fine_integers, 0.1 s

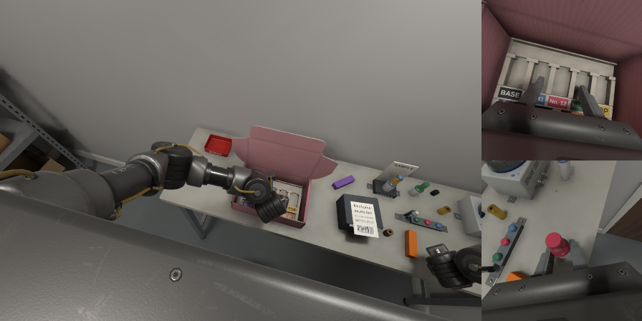R 377 -595 35, 31 -59 -74, -88 -47 0, 29. L 463 -10 32, 55 -2 -84, -3 -100 0, 66. Base. Head 15 58. Camera 118 17 794, 52 14 -84, 26 -97 0
37711,-59474,3548,22571,-13545,8642,2905,46293,-1043,3235,30015,-465,8933,6623,0,0,0,2615,10048

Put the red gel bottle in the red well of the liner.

37928,-58849,6832,23515,-12892,7946,0,46200,-1047,7326,29848,-662,8860,6623,-9,0,-3,2630,10043
